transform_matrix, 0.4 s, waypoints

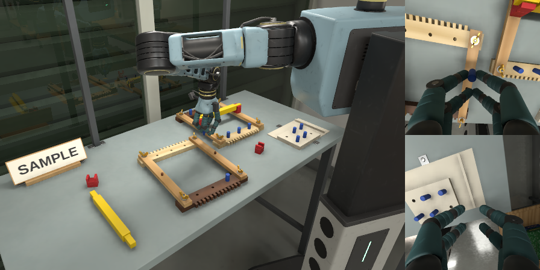R 370 -217 108, 0 1 -100, 14 -99 -1, 24, tips 19 -20 131, 19 20 131, -19 20 131, -19 -20 131. L 351 303 102, 1 -1 -100, 47 -88 1, 9, tips 19 12 131, 19 -13 131, -19 -6 130, -19 6 130. Base. Camera -563 597 641, 83 -25 -50, -29 -96 1
right matrix: 0.990 0.141 0.004 0.370 0.141 -0.990 0.006 -0.217 0.004 -0.006 -1.000 0.108; gripper: 0.024; thumb: 0.019 -0.020 0.131; index: 0.019 0.020 0.131; middle: -0.019 0.020 0.131; ring: -0.019 -0.020 0.131
left matrix: 0.885 0.466 0.006 0.351 0.466 -0.885 -0.010 0.303 0.001 0.012 -1.000 0.102; gripper: 0.009; thumb: 0.019 0.012 0.131; index: 0.019 -0.013 0.131; middle: -0.019 -0.006 0.130; ring: -0.019 0.006 0.130
base: 0.000 0.000 0.000

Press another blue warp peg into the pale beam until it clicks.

right matrix: 0.990 0.141 0.004 0.370 0.141 -0.990 0.005 -0.217 0.005 -0.004 -1.000 0.108; thumb: 0.019 -0.021 0.131; index: 0.019 0.019 0.131; ring: -0.019 -0.019 0.131
left matrix: 0.488 0.873 0.002 0.355 0.873 -0.488 -0.002 0.445 -0.001 0.002 -1.000 0.099; gripper: 0.000; thumb: 0.019 0.007 0.129; index: 0.019 -0.005 0.128; middle: -0.019 0.000 0.127; ring: -0.019 0.000 0.127
